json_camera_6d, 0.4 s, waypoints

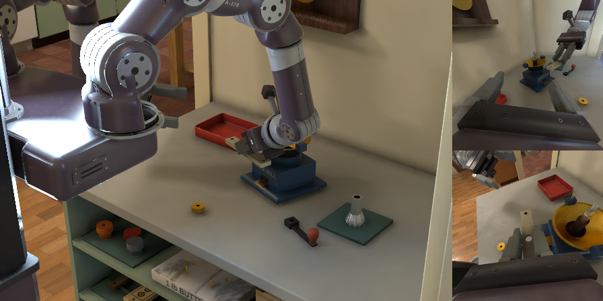R 47 -11 1665, -43 19 88, 84 -27 47, 26. L -115 -103 1791, 99 12 -10, -15 71 -69, 94. Base. Camera 896, -2 -89 -46
{"right": {"position": [0.047, -0.011, 1.665], "rotation": [-0.330, -0.943, 0.045, 0.839, -0.271, 0.471], "gripper": 0.026}, "left": {"position": [-0.115, -0.103, 1.791], "rotation": [0.014, -0.693, -0.721, -0.152, 0.711, -0.686], "gripper": 0.094}, "base": [0.000, 0.000, 0.000]}

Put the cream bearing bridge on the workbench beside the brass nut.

{"right": {"position": [0.021, 0.075, 1.680], "rotation": [-0.323, -0.945, 0.047, 0.844, -0.265, 0.466], "gripper": 0.000}, "left": {"position": [-0.115, -0.103, 1.791], "rotation": [0.015, -0.692, -0.722, -0.152, 0.712, -0.685], "gripper": 0.094}, "base": [0.000, 0.000, 0.000]}
